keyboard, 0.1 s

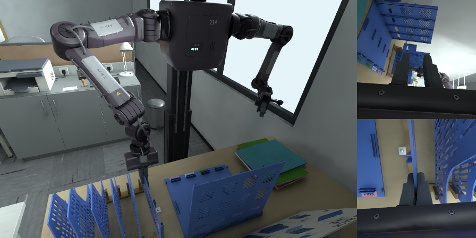R -106 566 471, 7 99 -16, -92 0 -39, 2. L 455 461 835, -39 14 -91, -6 -99 -13, 20. Base. Camera 728, 2 53 85, 100 -4 0

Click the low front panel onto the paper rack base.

R> d11 r4 w7 e3 l1 x2
